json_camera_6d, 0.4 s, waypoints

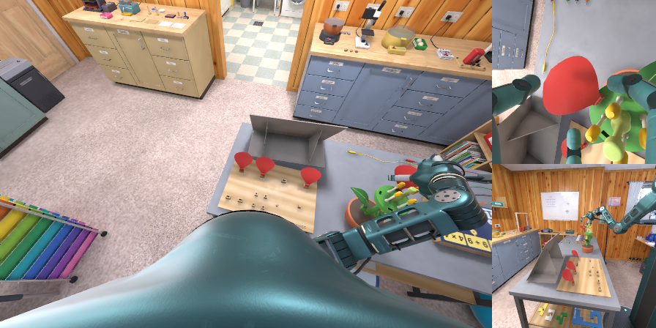R 539 45 576, 33 6 94, -48 87 11, 85, tips 0 -51 152, 44 25 152, -44 25 152. Base. Camera 819, 0 -53 -85
{"arm": {"position": [0.539, 0.045, 0.576], "rotation": [0.816, 0.485, -0.316, -0.477, 0.872, 0.106], "gripper": 0.085, "thumb": [0.000, -0.051, 0.152], "index": [0.044, 0.025, 0.152], "middle": [-0.044, 0.025, 0.152]}, "base": [0.000, 0.000, 0.000]}

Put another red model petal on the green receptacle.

{"arm": {"position": [0.491, 0.001, 0.570], "rotation": [0.902, 0.296, -0.313, -0.317, 0.948, -0.018], "gripper": 0.091, "thumb": [0.000, -0.054, 0.152], "index": [0.046, 0.027, 0.152], "middle": [-0.047, 0.027, 0.152]}, "base": [0.000, 0.000, 0.000]}
